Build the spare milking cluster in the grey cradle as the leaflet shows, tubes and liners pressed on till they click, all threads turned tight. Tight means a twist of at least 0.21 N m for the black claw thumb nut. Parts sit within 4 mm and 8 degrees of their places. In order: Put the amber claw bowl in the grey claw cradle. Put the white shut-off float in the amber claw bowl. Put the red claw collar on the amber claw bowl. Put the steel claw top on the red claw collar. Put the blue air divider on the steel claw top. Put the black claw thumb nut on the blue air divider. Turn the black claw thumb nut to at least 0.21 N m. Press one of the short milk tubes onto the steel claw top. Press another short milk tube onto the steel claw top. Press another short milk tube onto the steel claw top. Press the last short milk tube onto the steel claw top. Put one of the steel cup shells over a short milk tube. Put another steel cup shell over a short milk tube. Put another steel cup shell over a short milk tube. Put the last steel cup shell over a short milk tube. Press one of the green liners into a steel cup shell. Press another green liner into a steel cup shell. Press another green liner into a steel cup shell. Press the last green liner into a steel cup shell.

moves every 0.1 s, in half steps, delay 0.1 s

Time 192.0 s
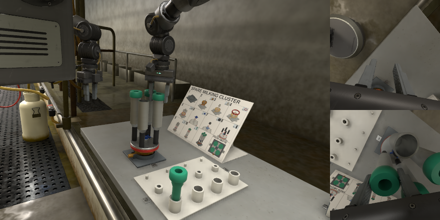C516 R500554452500600502402500521050e522458399 L421566482500600500546500589035e367469487

R499500498
R500496500
R500482500
R500462500e495466496
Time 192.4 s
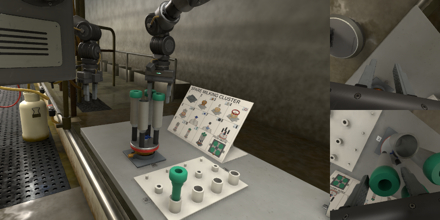C516 R500553452500600502402499521064e522457399 L421566482500600500546500589035e367469487

R503442486
R508434464
R515454435
R522494409498500501500
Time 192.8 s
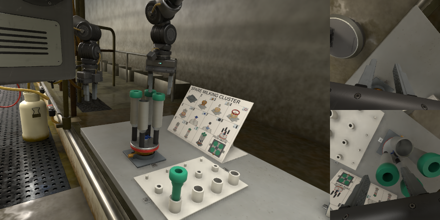C516 R501542446500600502402500521064e526448393 L420566482500600500546500589035e367469487

R527532394
R529550391
R528552392
R525550391497500499500
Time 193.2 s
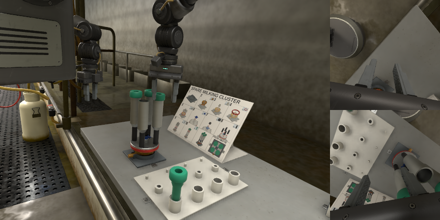C516 R506549427500600502402499521064e537450385 L421566482500600500546500589035e367469487

R523550392
R526550393e548528442
R526552390
R528550392
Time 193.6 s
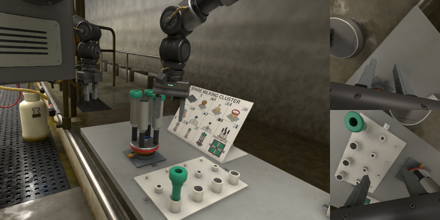C516 R511559406500600501402500521064e548456373 L420566482500600500546500589035e367469487

R526550393e548554424
R524550394e547564415
R522558402
R519570416e529576424
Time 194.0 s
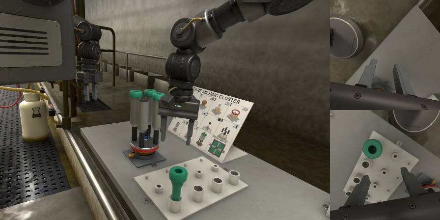C516 R515569385500600501402500521064e557466358 L421566482500600500546500589035e367469487

R514578441497500499500e518586443
R508576468e505574471
R503568491
R500560500
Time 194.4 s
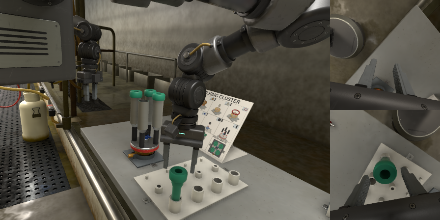C516 R518584374500600499402500521064e561481346 L421566482500600500546500589035e367469487

R498548501
hold
R500506500
hold
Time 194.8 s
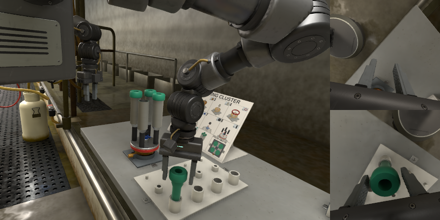C516 R518592375500600499402500521064e560488346 L421566482500600500546500589035e367469487

hold
R501500502500500500477
R499500503
hold
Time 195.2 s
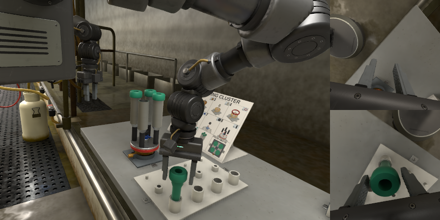C516 R518592375500600499402500521053e560488346 L421566482500600500546500589035e367469487

R500498500
R500496500
R500490500
R500464500
